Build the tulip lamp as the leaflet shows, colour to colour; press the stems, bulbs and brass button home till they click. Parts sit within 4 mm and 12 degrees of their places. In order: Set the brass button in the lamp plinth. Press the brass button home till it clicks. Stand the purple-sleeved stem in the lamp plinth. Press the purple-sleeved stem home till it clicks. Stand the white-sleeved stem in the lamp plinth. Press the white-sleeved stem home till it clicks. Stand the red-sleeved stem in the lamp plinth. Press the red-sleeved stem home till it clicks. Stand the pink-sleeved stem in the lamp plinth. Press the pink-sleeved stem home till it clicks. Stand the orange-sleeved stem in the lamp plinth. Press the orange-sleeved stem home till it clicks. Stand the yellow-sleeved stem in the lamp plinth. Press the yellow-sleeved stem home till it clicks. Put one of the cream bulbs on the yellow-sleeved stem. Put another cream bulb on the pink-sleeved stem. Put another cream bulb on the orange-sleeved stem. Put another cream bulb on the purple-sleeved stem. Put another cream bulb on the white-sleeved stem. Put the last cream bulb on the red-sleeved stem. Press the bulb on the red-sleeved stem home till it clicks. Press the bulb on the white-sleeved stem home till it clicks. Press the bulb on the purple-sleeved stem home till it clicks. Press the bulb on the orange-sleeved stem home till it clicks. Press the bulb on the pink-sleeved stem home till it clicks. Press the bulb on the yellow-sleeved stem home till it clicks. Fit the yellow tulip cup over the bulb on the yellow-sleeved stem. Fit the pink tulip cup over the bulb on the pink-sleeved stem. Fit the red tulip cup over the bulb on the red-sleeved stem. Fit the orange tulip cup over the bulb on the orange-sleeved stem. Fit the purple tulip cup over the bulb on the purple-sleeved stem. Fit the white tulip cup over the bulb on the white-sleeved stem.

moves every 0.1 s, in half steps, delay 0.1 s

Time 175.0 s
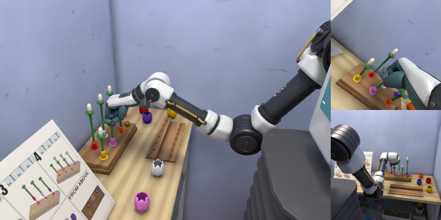C529 R458617433469595503405469508000t535565602i520542563m505540564r490538559l478537555e566605403

R508552496
R508562496
R505548496
R504532498
R500516497
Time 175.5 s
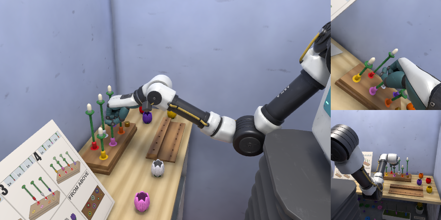C529 R459618433466594505406466508000t535565602i520542563m505542564r490538559l478537555e567606403

R500504497m500497499
R500502497
hold
hold
hold
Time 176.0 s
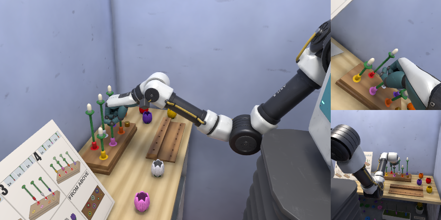C529 R458618433469595503405469508000t535565602i520542563m505539563r490538559l478537555e566605404

R505496496
R502488497
R502476497
R501468496m500501501
R502468491500494500500
